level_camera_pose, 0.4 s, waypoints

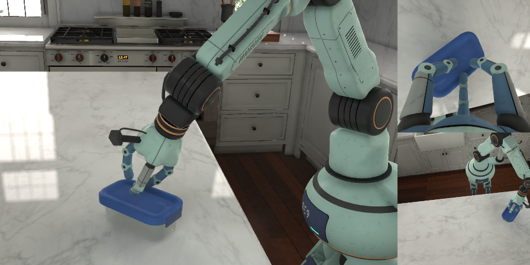R -105 402 755, -41 87 26, 11 -24 97, 28, tips 0 -22 147, 19 11 146, -19 11 147. Camera 1421, 2 36 93, 100 -4 0
R474600439459587526511476597028t500500500i500500500m500500500

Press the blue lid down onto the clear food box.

R479587442458588523506477597115t500452500i542524500m459524500
